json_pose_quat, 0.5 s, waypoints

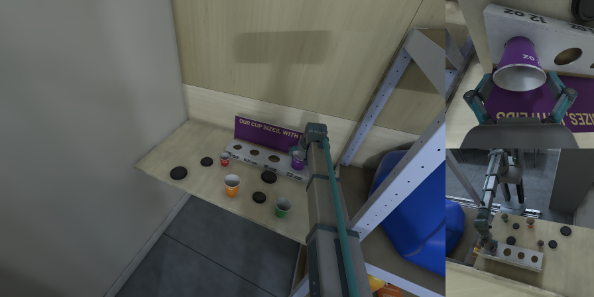R 860 181 111, 37 8 -93, -22 97 -1, 96. Camera 31 208 783, 68 34 -65, 45 -89 0
{"arm": {"position": [0.860, 0.181, 0.111], "rotation": [0.190, -0.111, 0.975, 0.017], "gripper": 0.096}}

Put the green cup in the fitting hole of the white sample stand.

{"arm": {"position": [0.806, 0.183, 0.146], "rotation": [0.189, -0.107, 0.976, 0.017], "gripper": 0.086}}
